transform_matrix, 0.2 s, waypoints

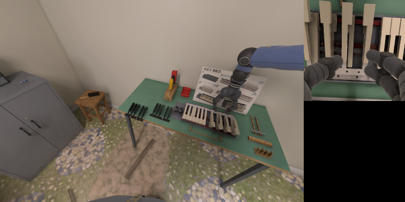R 737 -364 121, -14 4 -99, 23 97 0, 38, tips 0 -31 177, 15 29 178, -15 29 178. Base. Camera 131 2 704, 71 14 -69, 19 -98 -1
matrix: -0.964 0.229 -0.136 0.737 0.226 0.974 0.036 -0.364 0.141 0.004 -0.990 0.121; gripper: 0.038; thumb: 0.000 -0.031 0.177; index: 0.015 0.029 0.178; middle: -0.015 0.029 0.178
base: 0.000 0.000 0.000

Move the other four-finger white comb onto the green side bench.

matrix: -0.970 0.227 -0.088 0.752 0.226 0.974 0.021 -0.311 0.090 0.000 -0.996 0.124; thumb: 0.000 -0.031 0.176; index: 0.015 0.030 0.178
